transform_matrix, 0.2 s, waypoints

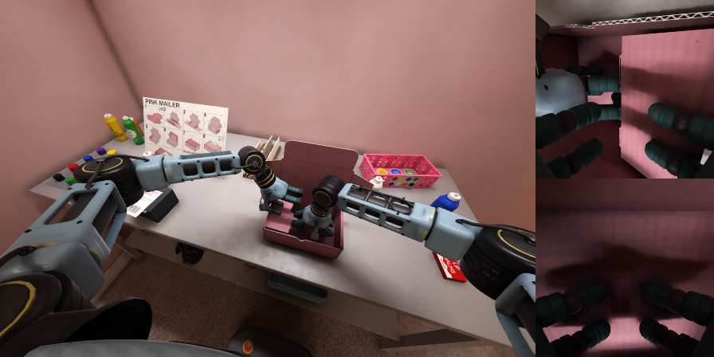R 477 -22 -3, 2 7 -100, -2 100 7, 25, tips 19 -21 109, 19 20 109, -19 20 109, -19 -20 109. L 479 59 83, 1 -55 -83, -1 83 -55, 36, tips 19 26 110, 19 -26 111, -19 -26 111, -19 26 110. Base. Head 17 45. Camera 128 25 572, 68 21 -70, 29 -96 0
right matrix: -1.000 -0.019 0.020 0.477 -0.017 0.997 0.071 -0.022 -0.021 0.071 -0.997 -0.003; gripper: 0.025; thumb: 0.019 -0.021 0.109; index: 0.019 0.020 0.109; middle: -0.019 0.020 0.109; ring: -0.019 -0.020 0.109
left matrix: -1.000 -0.014 0.008 0.479 -0.017 0.834 -0.551 0.059 0.001 -0.551 -0.835 0.083; gripper: 0.036; thumb: 0.019 0.026 0.110; index: 0.019 -0.026 0.111; middle: -0.019 -0.026 0.111; ring: -0.019 0.026 0.110
base: 0.000 0.000 0.000
head: 0.298 0.782

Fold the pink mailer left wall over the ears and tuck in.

right matrix: -0.999 -0.016 0.034 0.476 -0.013 0.996 0.084 -0.023 -0.035 0.083 -0.996 -0.015; gripper: 0.036; thumb: 0.019 -0.031 0.116
left matrix: -1.000 -0.016 0.011 0.480 -0.019 0.831 -0.556 0.059 0.000 -0.556 -0.831 0.079; thumb: 0.019 0.027 0.110; index: 0.019 -0.026 0.110; middle: -0.019 -0.027 0.111; ring: -0.019 0.026 0.111
head: 0.296 0.782
